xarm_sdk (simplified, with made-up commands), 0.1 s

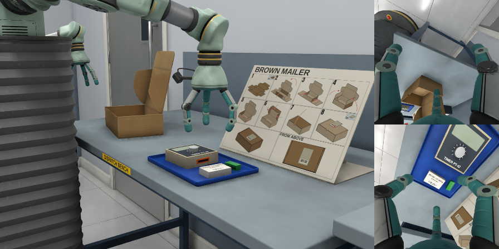R 373 -594 932, 0 0 -100, 100 -1 0, 97, tips 0 -60 147, 47 27 147, -47 27 147. L 387 379 959, 6 -13 -99, 55 83 -8, 142, tips 0 82 147, 71 -41 147, -72 -41 146. Base. Camera -212 -1356 1125, 55 81 -20, 83 -56 0
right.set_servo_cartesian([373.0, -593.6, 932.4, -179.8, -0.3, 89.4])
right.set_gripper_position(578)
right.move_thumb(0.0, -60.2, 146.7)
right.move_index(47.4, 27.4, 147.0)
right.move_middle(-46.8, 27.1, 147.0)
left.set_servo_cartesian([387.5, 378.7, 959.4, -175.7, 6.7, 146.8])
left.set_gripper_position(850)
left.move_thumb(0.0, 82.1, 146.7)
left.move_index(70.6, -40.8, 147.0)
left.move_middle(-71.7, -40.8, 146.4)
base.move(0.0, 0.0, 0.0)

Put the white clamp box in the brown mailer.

right.set_servo_cartesian([371.8, -617.8, 905.7, -180.0, 0.1, 89.4])
right.set_gripper_position(477)
right.move_thumb(0.0, -52.2, 146.7)
right.move_index(37.9, 21.9, 147.0)
right.move_middle(-39.7, 23.5, 147.0)
left.set_servo_cartesian([387.2, 378.5, 959.5, -175.7, 6.7, 146.8])
left.move_thumb(0.0, 81.6, 146.4)
left.move_index(70.7, -40.8, 146.9)
left.move_middle(-71.3, -40.7, 146.5)
base.move(-0.1, 0.0, 0.0)
